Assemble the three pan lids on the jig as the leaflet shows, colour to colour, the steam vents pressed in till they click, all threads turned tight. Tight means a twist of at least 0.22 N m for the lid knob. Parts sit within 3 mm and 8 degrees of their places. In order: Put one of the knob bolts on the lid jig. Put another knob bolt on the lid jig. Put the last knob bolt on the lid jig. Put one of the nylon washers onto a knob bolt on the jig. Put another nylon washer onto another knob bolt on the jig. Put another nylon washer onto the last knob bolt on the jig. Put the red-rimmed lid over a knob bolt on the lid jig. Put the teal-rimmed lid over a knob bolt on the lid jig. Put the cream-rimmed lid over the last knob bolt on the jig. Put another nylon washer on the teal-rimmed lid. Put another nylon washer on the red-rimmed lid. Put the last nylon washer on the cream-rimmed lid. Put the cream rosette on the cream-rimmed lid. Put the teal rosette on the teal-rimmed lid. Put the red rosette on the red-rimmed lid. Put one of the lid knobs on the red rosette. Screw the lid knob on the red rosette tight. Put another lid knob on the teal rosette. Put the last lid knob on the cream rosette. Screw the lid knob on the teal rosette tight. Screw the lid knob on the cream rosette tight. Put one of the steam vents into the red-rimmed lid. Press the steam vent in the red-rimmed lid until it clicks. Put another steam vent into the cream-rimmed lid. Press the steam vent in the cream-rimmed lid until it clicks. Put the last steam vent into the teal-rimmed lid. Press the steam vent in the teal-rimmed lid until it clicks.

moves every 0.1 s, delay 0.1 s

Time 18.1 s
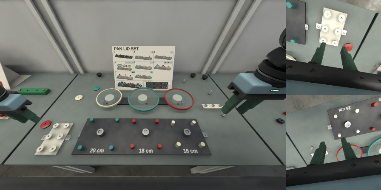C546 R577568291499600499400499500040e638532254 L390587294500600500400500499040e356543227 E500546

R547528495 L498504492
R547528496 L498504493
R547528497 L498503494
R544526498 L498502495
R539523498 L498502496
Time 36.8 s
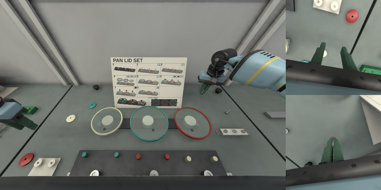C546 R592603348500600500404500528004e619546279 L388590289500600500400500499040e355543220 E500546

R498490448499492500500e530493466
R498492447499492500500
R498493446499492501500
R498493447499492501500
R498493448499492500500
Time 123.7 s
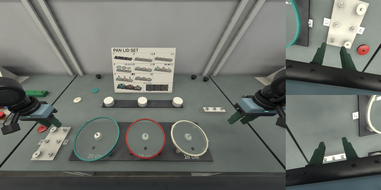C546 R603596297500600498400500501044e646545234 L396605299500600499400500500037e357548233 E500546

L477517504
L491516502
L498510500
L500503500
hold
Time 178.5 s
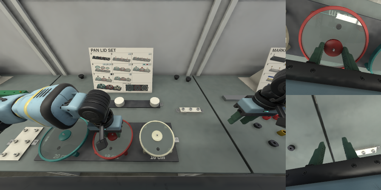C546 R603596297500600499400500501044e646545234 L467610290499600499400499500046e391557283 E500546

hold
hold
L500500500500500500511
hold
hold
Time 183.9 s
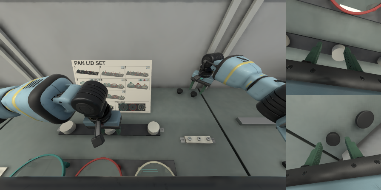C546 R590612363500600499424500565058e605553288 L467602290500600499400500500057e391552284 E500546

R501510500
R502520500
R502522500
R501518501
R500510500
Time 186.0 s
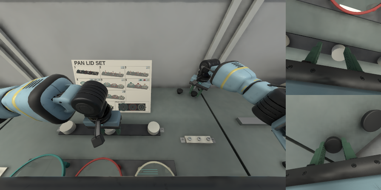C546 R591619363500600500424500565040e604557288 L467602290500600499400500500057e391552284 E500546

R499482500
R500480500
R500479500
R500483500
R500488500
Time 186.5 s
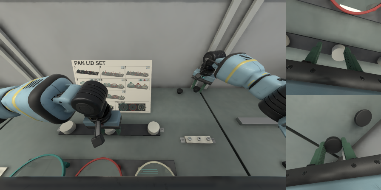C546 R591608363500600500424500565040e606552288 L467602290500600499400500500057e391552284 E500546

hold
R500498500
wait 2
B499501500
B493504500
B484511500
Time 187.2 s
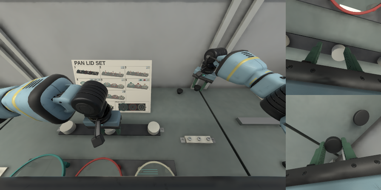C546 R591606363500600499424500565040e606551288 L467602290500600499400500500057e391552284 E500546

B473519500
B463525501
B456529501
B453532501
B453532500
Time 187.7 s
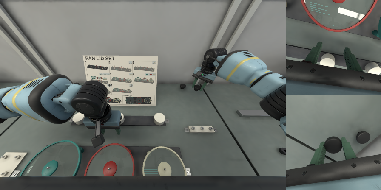C546 R591606363500600499424500565040e606551288 L467602290499600499400499500057e391552284 E500546

B457529500
B464524500
B473518501
B484511501
hold
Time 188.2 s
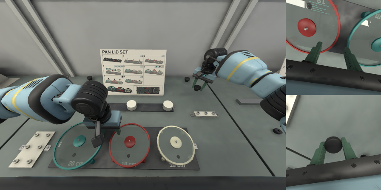C546 R591606364500600500424500565040e607551289 L468602290500600500400500500057e391552285 E500546

hold
hold
hold
hold
hold
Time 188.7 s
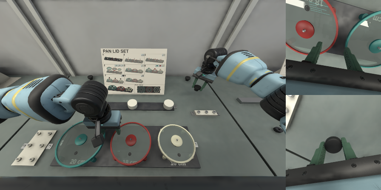C546 R591607363500600499424500565040e606551288 L467602290499600499400499500057e391552284 E500546

hold
hold
hold
hold
R491497493500497500500 L490496502
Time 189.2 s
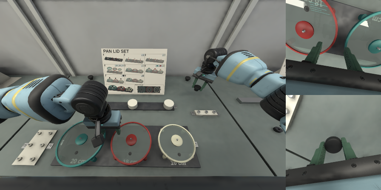C546 R591606363500600499424500565040e606551288 L467602290500600499400500500057e391552284 E500546

R480494485500493500500 L479491504
R470490476500489500500 L467487506
R464488471500486500500 L459486507
R460489469499485500500 L454488507
R459490469499485500500 L453492507
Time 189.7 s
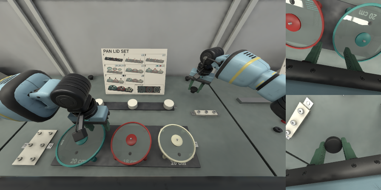C546 R579603354500600500415500552040e612550285 L454597292500600499400500500057e380549275 E500546

R460491469499485501500 L453496508
R459492468499485501500 L453499508
R459493468499485500500 L458501507
R459494468500485500500 L464502506e486495473
R459495468500485500500 L473502505
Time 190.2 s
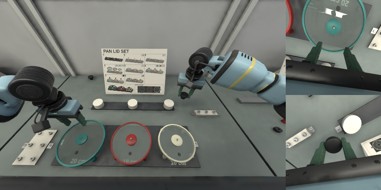C546 R557598337500600499404501526040e612550285 L429595296500600499400500500057e365547255 E500546

R458496468499485500500 L483501504
R459498468499485500500 L492501502
R459498468500484501500
R459499468500484501500
R458500468499485500500
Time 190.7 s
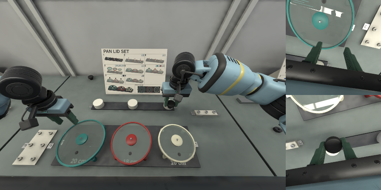C546 R535596319500600499400500497040e604550289 L421595298500600499400500500057e362546249 E500546

R458502468499485500500e471499513
R459503468500485500500 L500500500500501500500
R459503468500485500500
R459503468500485500500
R459503468500485501500
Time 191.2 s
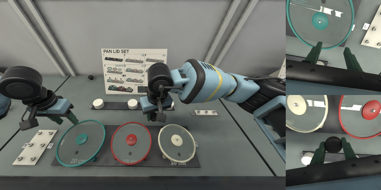C546 R512597302501600499405500469040e588551296 L421595298500600499400500501057e362546249 E500546

R460503469500485501500
R463503472499485500500
R469503476499487500500
R481507485500493500500
R492511493 L500500500
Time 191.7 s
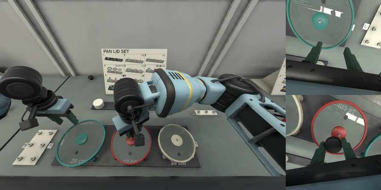C546 R492599286501600499417500444040e567552299 L421595298500600499400500501057e362546249 E500546

R498508498
R499502500500500501500
hold
hold
R500503500
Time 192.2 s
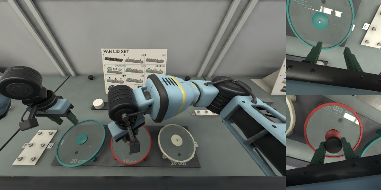C546 R489602284500600499418500443040e564554299 L421595298500600499400500501057e362546249 E500546

R501505500
R501506500
R500506500
R500505500
hold
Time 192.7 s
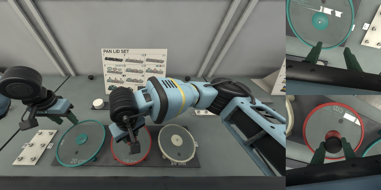C546 R489604284500600499418499443040e565555299 L421595298500600499400500501057e362546249 E500546

R500500500
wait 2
R500501500
R500502500500503500500
R500502500500522500500
R500501500500542500500
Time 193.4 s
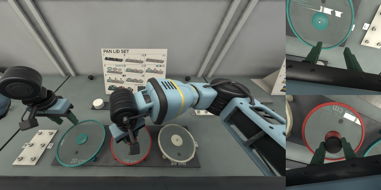C546 R489605284500600499415499448040e565555299 L421595298500600499400500501057e362546249 E500546

R500501500500552500500
R500501500500554500500
R500501500500553500500
R501501500500553500500
R501501500500554500500
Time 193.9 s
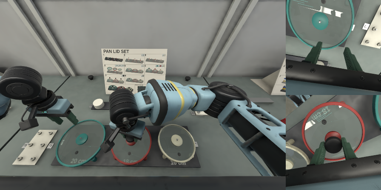C546 R489605284500600499408500540040e564558299 L421595298500600499400500501057e362546249 E500546

R501501500499553500500
R500501500499553500500e500497501
R500501500500553499500e500490502
R500501500500553499500
R501501500500553500500
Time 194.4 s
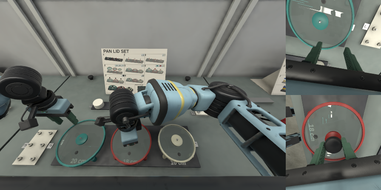C546 R489605284500600499485501599040e564558299 L421595298500600499400500501057e362546249 E500546

R501501500500553500500
R501501500499554500500
R500501500499554500500e500496501
R500501500500553499500e500489503
R500501500500553499500
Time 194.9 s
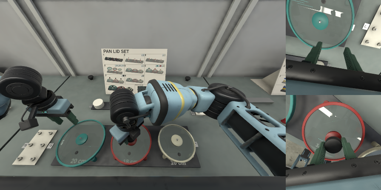C546 R489605284500600499575501566040e564560298 L421595297500600499400500501057e362546249 E500546

R500501500500553500500
R501501500500553500500
R500501500500553500500
R500501500500553500500e500496500
R500501500500553500500e501489502
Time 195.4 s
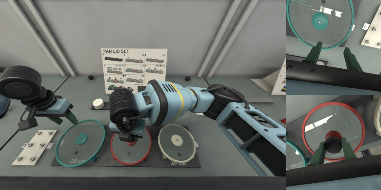C546 R489605284500600499596500472040e564560298 L421595297500600499400500501057e362546249 E500546

R500501500500554500500
R500501500500550500500
R500501500500531500500
hold
hold
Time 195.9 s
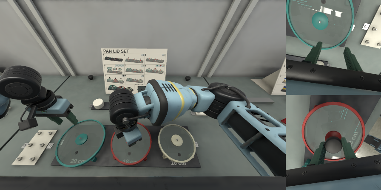C546 R489605284500600499549499413040e564559298 L421595297500600499400500501057e362546249 E500546

hold
R500501500500477500510
R500501500500453500505
R500501500500444500500
R500500500500445500500
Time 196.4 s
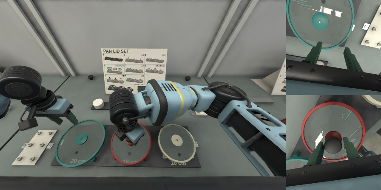C546 R489605284500600499581499442050e564558298 L421595297500600499400500501057e362546249 E500546

R500500500500445500500
R500500500500444500500
R500500500500445500500
R500500500500445500500
R500500500500445500500
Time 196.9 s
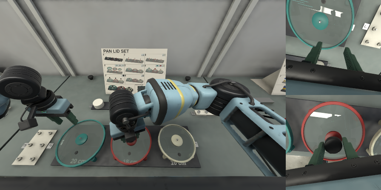C546 R489605284501600499591500541045e564555299 L421595297500600499400500501057e362546249 E500546

R500500500500445500500
R500500500500445501500
R500500500500445501500
R500500500500444500500e500492501
R500500500500444500500
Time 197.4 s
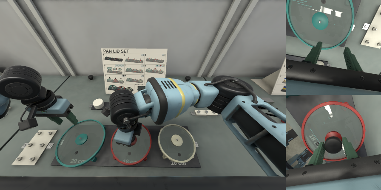C546 R489605284500600499511501599045e565553299 L421595297500600499400500501057e362546249 E500546

R500500500500445500500
R500500500500445500500
R500500500500445500500
R500500500500445500500
R500500500500445500500
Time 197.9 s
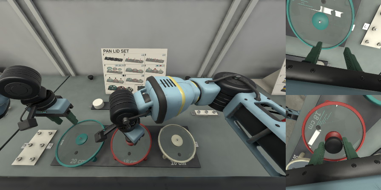C546 R489605284500600499420501559045e565550299 L421595297500600499400500501057e362546249 E500546

R500500500500445500500
R500500500500445500500
R500500500500445500500
R500500500500445500500
R500500500500445500500
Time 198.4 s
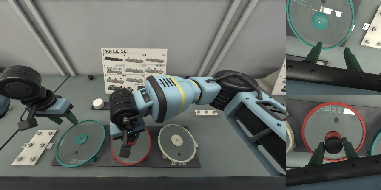C546 R489605284500600499408500461045e565549299 L421595297500600499400500501057e362546249 E500546

R500500500500445500500
R500500500500445500500
R500500500500445500500
R500500500500452500497
R500500500500491500496e500496500
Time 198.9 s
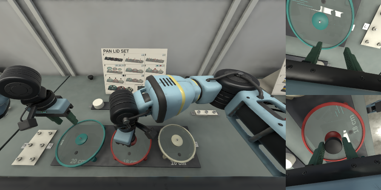C546 R489605284500600499486499401045e565548300 L421595297500600499400500501057e362546249 E500546

R500500500500532500500
R500500500500551500497
R500500500500555500500
R500500500500556500500
R500500500500556500496
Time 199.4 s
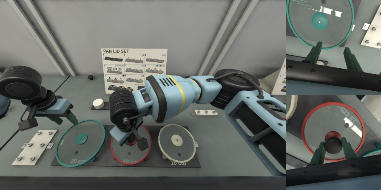C546 R489605284500600499428500430041e565548300 L421595297500600499400500501057e362546249 E500546

R500500500500555500509
R500500500500555500500
R500500500500556500500
R500500500500555500500e500500500
R500500500500555500500
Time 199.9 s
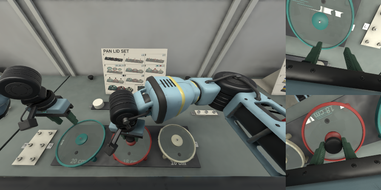C546 R489605284500600499404500527041e565550299 L421595297500600499400500501057e362546249 E500546

R500500500500555500500
R500500500500555500500
R501500500500555500500
R501500500500556500500
R501500500500556500500
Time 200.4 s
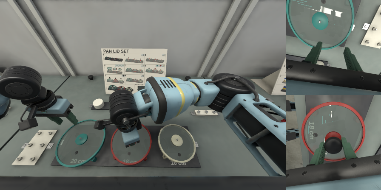C546 R489605284500600499474501597041e565551299 L421595297500600499400500501057e362546249 E500546

R500500500500555500500
R500500500500555500500
R500500500500556500500e500501500
R500500500500555500500
R500500500500555500500
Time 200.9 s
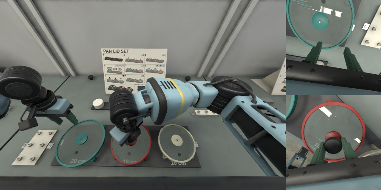C546 R489605284500600499571500571041e564553299 L421595297500600499400500501057e362546249 E500546

R500499500500555500500
R500499500500555500500
R500500500500555500500
R500500500500556500500
R500500500500556500500
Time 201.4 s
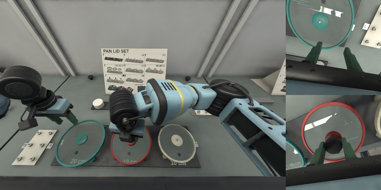C546 R489605284500600499597500475041e564556299 L421595297500600499400500501057e362546249 E500546

R500499499499555500500
R500499500500551500500
R500500500500532500500e500500500
R500500500500512500500
hold
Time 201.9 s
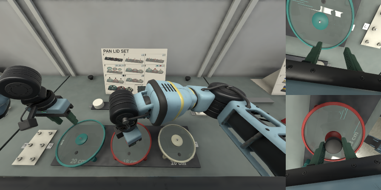C546 R489605284500600499549499413041e564559298 L421595297500600499400500501057e362546249 E500546

hold
R500500500500477500510
R500500500500453500505
R500500500500445500500
R500499500500445500500
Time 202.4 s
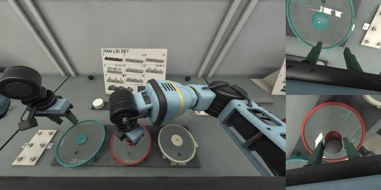C546 R489605284501600499582499442046e564558299 L421595297500600499400500501057e362546249 E500546

R500500500500445500500
R500500500500445500500
R500500500500445500500
R500500500500444501500
R500500500500445501500
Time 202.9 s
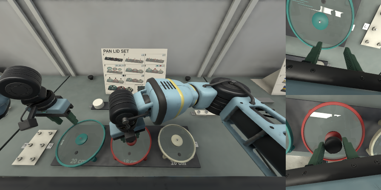C546 R489605284501600499591500541046e564555299 L421595297500600499400500501057e362546249 E500546

R500500500500445500500
R500500500500445500500
R500500500500445500500
R500500500500445500500
R500500499500445500500
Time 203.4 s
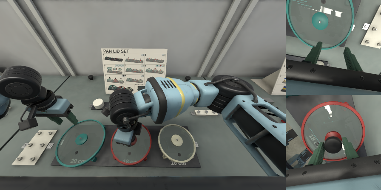C546 R489605284500600499511501599046e565552299 L421595297500600499400500501057e362546249 E500546

R500500500500445500500
R500500500500445500500
R500500500500445500500
R500500500500445500500
R500500500500444500500
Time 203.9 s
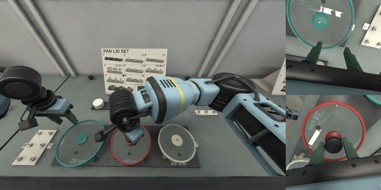C546 R489605284501600499420501560046e564551299 L421595297500600499400500501057e362546249 E500546

R500500500500444500500
R500500500500445500500e501493500
R500500500500445500500
R500499500500445500500
R500500500500445500500
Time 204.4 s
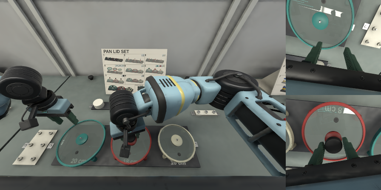C546 R489606284500600499408500461046e564548300 L421596298500600499400500501057e362546249 E500546

R500500500500445500500
R500500500500445500500
R500500500500445500500
R500500500500452500497
R500500500500491500496
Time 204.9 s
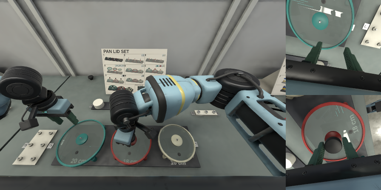C546 R489606284500600499486499401044e565547300 L421596298500600499400500501057e362546249 E500546

R500500500500532500500
R500500500500551500497
R500500500500555500500
R500500500500556500500
R500500500500556500500e499500500
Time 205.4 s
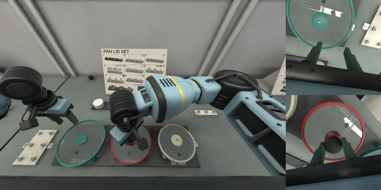C546 R489606284500600499428500430041e565548300 L421596298500600499400500501057e362546249 E500546

R500500500500555500500
R500500500500555500500
R500500500499555500500
R500500500499556500500
R501500500500555500500
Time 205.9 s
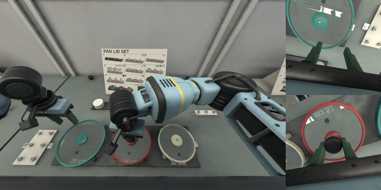C546 R489606284500600499404501527041e564550300 L421595298500600499400500501057e362546249 E500546

R501500500500555500500
R500500500500556500500e500500500
R500500500500555500500
R500500500500555500500
R500500500500555500500
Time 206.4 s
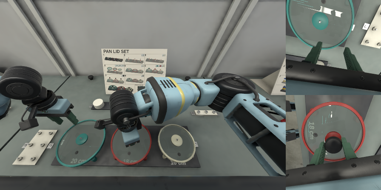C546 R489606284500600499474501597041e565551299 L421595298500600499400500501057e362546249 E500546

R500500500500556500500
R500500500499556500500
R500500500499555500500
R500500500500555500500
R500500499500555499500
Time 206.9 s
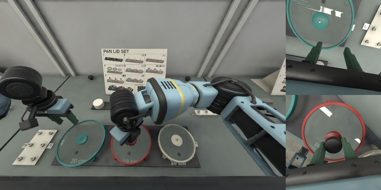C546 R489606284500600499571501571041e565554299 L421595298500600499400500501057e362546249 E500546

R500500499500555500500e500502500
R500500500500555500500
R500500500500556500500
R500500500500556500500
R500500500500555500500
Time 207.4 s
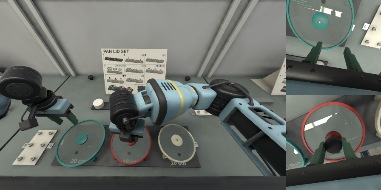C546 R489606284500600499597500475041e564556299 L421595298500600499400500501057e362546249 E500546

R500500500499555500500
R500500500499552500500
R500500500500532500500
R500500500500511500500
hold
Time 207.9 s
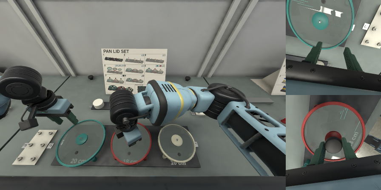C546 R489606284500600499549499413041e564560298 L421595298500600499400500501057e362546249 E500546

R500500500500500500500
R500500500500496500505
R500500500500477500500
R500500500500456500500
R500500500500447500500
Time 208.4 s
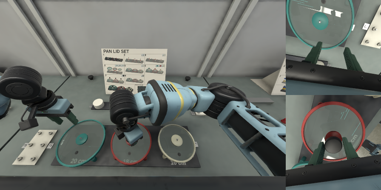C546 R489606284500600499568499427046e564559298 L421595298500600499400500501057e362546249 E500546

R501500500500445500500
R500500500501444500500
R500500500500445500500
R500500499500445500500
R500500500500445500500
